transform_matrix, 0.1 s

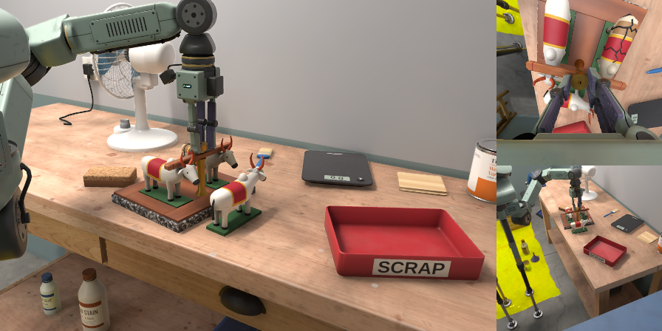R 623 -125 143, 0 0 -100, 100 -1 0, 27. Base. Camera -98 -557 417, 85 38 -36, 42 -91 2
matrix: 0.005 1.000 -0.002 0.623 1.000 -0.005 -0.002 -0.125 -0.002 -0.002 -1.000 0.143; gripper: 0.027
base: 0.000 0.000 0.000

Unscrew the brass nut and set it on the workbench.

matrix: 0.016 1.000 -0.002 0.623 1.000 -0.016 -0.002 -0.125 -0.002 -0.002 -1.000 0.143; gripper: 0.020
